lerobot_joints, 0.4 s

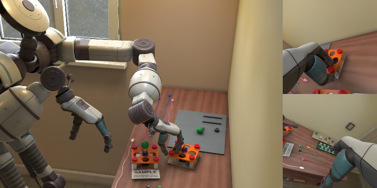R joints 83 65 -30 126 -113 98 -135, 618 -331 319, 0 0 -100, 100 0 0, 119, tips 21 -14 152, 30 130 154, 6 130 155. L joints 115 24 -104 97 53 -99 122, 787 61 75, 7 6 -100, -67 -73 -10, 28, tips 21 -34 153, 34 -82 155, 9 -82 154. Torso joints 466. Base. Camera 1216 -1279 1059, -35 82 -45, 92 40 1
{"right_j1.pos": 82.5, "right_j2.pos": 65.2, "right_j3.pos": -29.7, "right_j4.pos": 125.8, "right_j5.pos": -112.7, "right_j6.pos": 98.2, "right_j7.pos": -135.0, "right_grip.pos": 100, "right_thumb_x.pos": 21.3, "right_thumb_y.pos": -13.6, "right_thumb_z.pos": 151.9, "right_index_x.pos": 30.0, "right_index_y.pos": 129.6, "right_index_z.pos": 153.6, "right_middle_x.pos": 5.7, "right_middle_y.pos": 130.3, "right_middle_z.pos": 154.5, "left_j1.pos": 115.4, "left_j2.pos": 24.3, "left_j3.pos": -103.8, "left_j4.pos": 97.1, "left_j5.pos": 52.5, "left_j6.pos": -98.6, "left_j7.pos": 122.0, "left_grip.pos": 23, "left_thumb_x.pos": 21.2, "left_thumb_y.pos": -34.0, "left_thumb_z.pos": 152.7, "left_index_x.pos": 33.8, "left_index_y.pos": -82.0, "left_index_z.pos": 154.9, "left_middle_x.pos": 9.5, "left_middle_y.pos": -82.0, "left_middle_z.pos": 154.1, "t1.pos": 466.1, "forward.pos": 0.0, "left.pos": 0.0, "turn_left.pos": 0.0}

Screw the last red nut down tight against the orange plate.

{"right_j1.pos": 82.8, "right_j2.pos": 65.1, "right_j3.pos": -29.6, "right_j4.pos": 126.0, "right_j5.pos": -112.6, "right_j6.pos": 98.4, "right_j7.pos": -134.9, "right_grip.pos": 100, "right_thumb_x.pos": 21.2, "right_thumb_y.pos": -13.5, "right_thumb_z.pos": 151.9, "right_index_x.pos": 30.0, "right_index_y.pos": 129.5, "right_index_z.pos": 153.6, "right_middle_x.pos": 5.7, "right_middle_y.pos": 130.2, "right_middle_z.pos": 154.5, "left_j1.pos": 119.3, "left_j2.pos": 14.8, "left_j3.pos": -109.5, "left_j4.pos": 81.2, "left_j5.pos": 75.4, "left_j6.pos": -107.4, "left_j7.pos": 146.6, "left_grip.pos": 22, "left_thumb_x.pos": 21.4, "left_thumb_y.pos": -34.1, "left_thumb_z.pos": 152.8, "left_index_x.pos": 33.8, "left_index_y.pos": -80.0, "left_index_z.pos": 154.9, "left_middle_x.pos": 9.5, "left_middle_y.pos": -81.9, "left_middle_z.pos": 154.1, "t1.pos": 465.1, "forward.pos": -0.1, "left.pos": 0.0, "turn_left.pos": 0.0}
